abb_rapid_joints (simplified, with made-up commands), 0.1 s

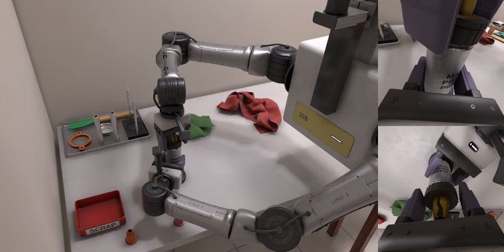R joints 91 51 -89 118 92 -91 153, 453 -217 155, 0 0 -100, 100 9 0, 61. L joints 55 -9 -63 51 -50 81 -90, 453 -218 79, -67 -74 -7, -74 67 0, 49. Torso joints 385. Base. Camera 756 454 742, -38 -72 -58, -88 47 1
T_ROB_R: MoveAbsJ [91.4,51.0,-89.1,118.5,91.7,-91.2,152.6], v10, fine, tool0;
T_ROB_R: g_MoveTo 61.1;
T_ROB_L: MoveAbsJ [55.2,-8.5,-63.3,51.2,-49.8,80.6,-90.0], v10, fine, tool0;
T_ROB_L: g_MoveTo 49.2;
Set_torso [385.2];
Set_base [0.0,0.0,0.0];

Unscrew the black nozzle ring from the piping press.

T_ROB_R: MoveAbsJ [91.4,51.0,-88.9,118.5,91.7,-91.4,158.6], v10, fine, tool0;
T_ROB_R: g_MoveTo 42.1;
T_ROB_L: MoveAbsJ [55.2,-8.6,-63.2,51.1,-49.8,80.7,-89.9], v20, fine, tool0;
T_ROB_L: g_MoveTo 38.0;
Set_base [-0.1,0.0,0.0];
